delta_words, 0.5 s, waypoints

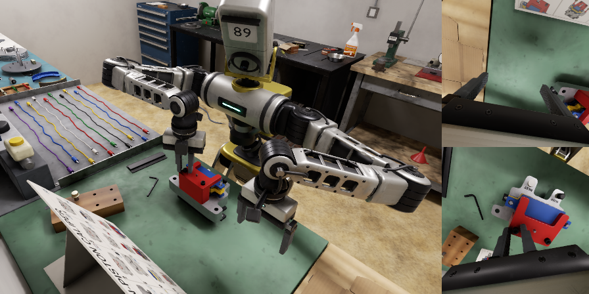R -75 520 654, 0 100 0, 99 0 -13, 22. L 125 516 425, 1 100 0, -73 0 68, 110. Base. Camera 664, 3 56 83, 100 -6 0

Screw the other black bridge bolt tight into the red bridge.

R tipaway 0 close 16 L right 0 B500500500
